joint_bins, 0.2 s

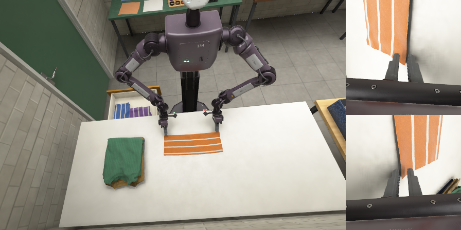R joints 7 55 -75 102 29 -39 -29, 396 -225 828, 67 1 -74, 74 0 67, 14. L joints 44 45 -121 101 34 -55 -6, 394 167 827, 67 0 -74, -74 0 -67, 14. Torso joints 886. Base. Camera 844 -85 2014, -45 -6 -89, 3 100 -9

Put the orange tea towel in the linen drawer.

126 135 129 139 126 121 128 52 132 134 128 140 119 123 131 52 129 128 128 128
